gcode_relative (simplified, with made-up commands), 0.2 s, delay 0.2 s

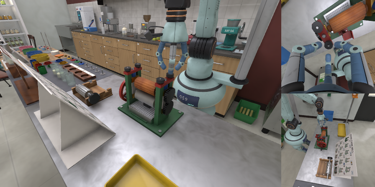R 341 37 251, -1 0 -100, -84 -54 0, 39, tips 0 -28 146, 24 14 146, -23 14 147. Base. Camera 751 278 424, -61 -59 -52, -69 72 -1

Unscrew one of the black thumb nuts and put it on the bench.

G91 G1 X-0.4 Y-0.4 Z-3.1 A0.0 B0.0 C0.0 S39.0
